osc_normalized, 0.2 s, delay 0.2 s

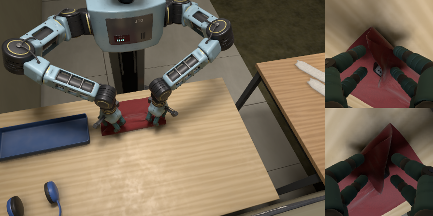R 431 -153 49, -1 0 -100, -74 -67 0, 37, tips 19 -28 131, 19 25 131, -19 26 131, -19 -25 131. L 444 47 48, 0 0 -100, 67 -74 0, 37, tips 18 28 131, 19 -26 131, -19 -26 131, -19 26 131. Base. Camera 904 -123 964, -47 19 -86, 26 96 7

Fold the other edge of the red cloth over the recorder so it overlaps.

[-0.003, 0.000, 0.042, 0.000, 0.000, 0.000, 0.28, 0.000, 0.000, 0.000, 0.000, 0.000, 0.000, 0.000, 0.000, 0.000, 0.000, 0.000, 0.000, -0.005, -0.002, 0.050, 0.000, 0.000, 0.000, 0.27, 0.000, 0.000, 0.000, 0.000, 0.000, 0.000, 0.000, 0.000, 0.000, 0.000, 0.000, 0.000, 0.000, 0.000, 0.000]
